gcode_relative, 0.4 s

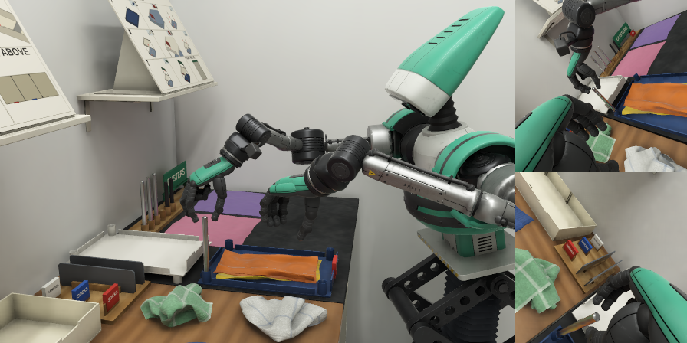R 645 62 169, 7 0 -100, 98 16 6, 29, tips 15 25 124, 23 69 125, 6 69 125, -10 40 66, -21 39 60. L 471 255 211, 14 -21 -97, -58 78 -25, 41, tips 15 -19 124, 21 -75 125, 4 -75 125, -13 -75 122, -28 -77 110. Base. Camera 582 1177 556, -5 -97 -25, -100 5 0

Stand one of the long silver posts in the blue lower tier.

T1 G91 G1 X0.7 Y0.1 Z-17.6 A-0.1 B0.1 C0.0 S20.8
T1 M100 (thumb) 0.1 1.6 0.0
T1 M100 (index) 0.0 -4.1 0.0
T1 M100 (middle) 0.0 -3.3 -0.1
T1 M100 (ring) -0.1 0.0 -1.4
T1 M100 (little) -0.8 -0.1 -1.0
T2 G91 G1 X0.0 Y0.0 Z0.0 A0.0 B0.0 C0.0 S41.4
